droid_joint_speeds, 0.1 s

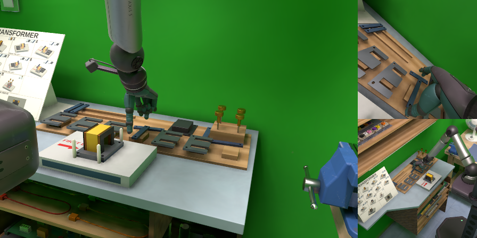R joints 17 53 18 103 16 -11 -35, 600 11 56, 1 0 -100, 99 14 1, 96, tips 15 -4 124, 23 118 119, 4 113 124, -10 40 66, -21 39 59. Torso joints 821. Base. Camera -103 -341 361, 89 29 -34, 33 -94 6

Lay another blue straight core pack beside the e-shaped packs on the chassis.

[-0.05, 0.15, -0.05, -0.05, -0.01, -0.07, 0.01, 0.00, 0.000, 0.000, 0.000, 0.000, 0.000, 0.000, 0.000, 0.000, 0.000, 0.000, 0.000, 0.000, 0.000, 0.000, 0.000, 0.000, 0.000, 0.000, 0.00]
